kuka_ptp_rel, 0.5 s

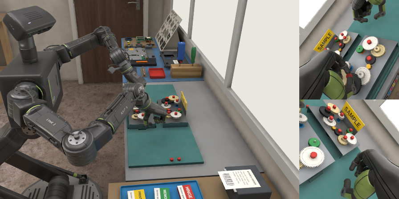R joints 81 48 -72 106 67 -72 34, 528 -159 63, -1 -1 -100, 91 41 -1, 11, tips 18 28 107, 17 66 108, 6 43 73, -10 41 64, -22 40 58. L joints 106 36 -99 115 71 -63 59, 466 44 83, -1 0 -100, -88 47 1, 2, tips 18 -34 106, 18 -57 108, 7 -46 63, -10 -43 56, -22 -42 51. Torso joints 291. Base. Camera 401 -1081 715, 10 87 -49, 99 -10 2

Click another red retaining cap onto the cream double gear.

R: PTP_REL {A1 -3.41, A2 4.27, A3 4.23, A4 -19.53, A5 17.74, A6 5.81, A7 -39.37}
R: SET_middle({middle_x 0.1, middle_y 0.0, middle_z 1.0})
R: SET_ring({ring_x 0.0, ring_y 0.1, ring_z 2.0})
R: SET_little({little_x 0.8, little_y -1.5, little_z 2.3})
L: PTP_REL {A1 -1.83, A2 -2.14, A3 -0.46, A4 0.30, A5 -2.87, A6 0.80, A7 1.74}
L: GRIP(0.0)
L: SET_ring({ring_x 0.1, ring_y -0.9, ring_z -0.9})
